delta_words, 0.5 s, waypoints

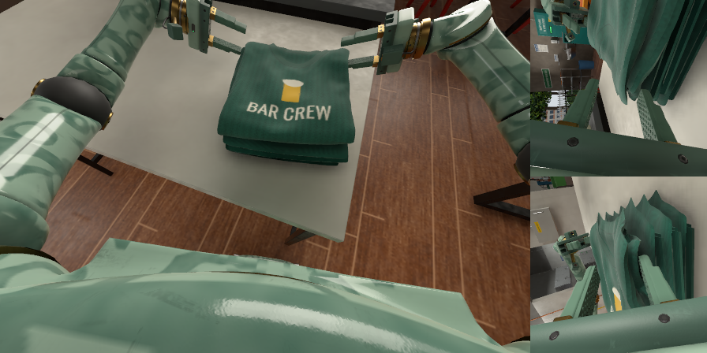R 203 278 462, -89 36 27, 36 93 -2, 48. L -68 272 511, 94 35 -3, -34 93 11, 47. Base. Head 8 66. Camera 372, 0 91 41, 100 0 0

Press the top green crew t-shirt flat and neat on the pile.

R right 32 up 4 near 10 tipright 2 open 1 L left 31 up 3 away 1 tipleft 2 B500500500
